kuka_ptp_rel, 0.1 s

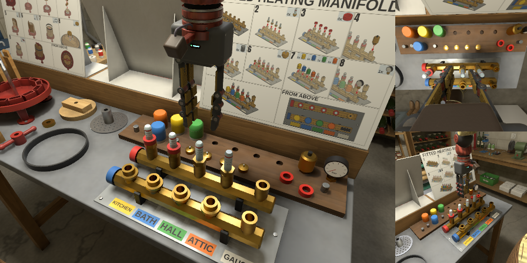R joints 28 10 35 94 1 41 -15, 500 -250 1040, 1 1 -100, -25 -97 -1, 40. Torso joints 325. Base. Camera 86 -332 1322, 78 17 -60, 21 -98 -2

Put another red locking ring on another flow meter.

PTP_REL {A1 1.78, A2 2.49, A3 -0.36, A4 -2.39, A5 0.06, A6 0.37, A7 -2.27}
